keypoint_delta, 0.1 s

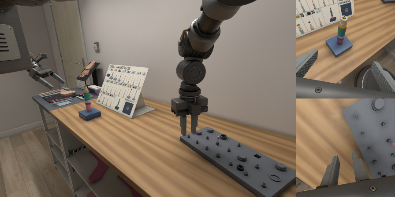R 127 293 514, 0 100 0, 96 0 26, 26. L -506 180 883, 74 68 -1, -2 0 -100, 110. Camera 390, -2 31 95, 100 5 0

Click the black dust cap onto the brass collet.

R547512465499500498499500500 L500500500
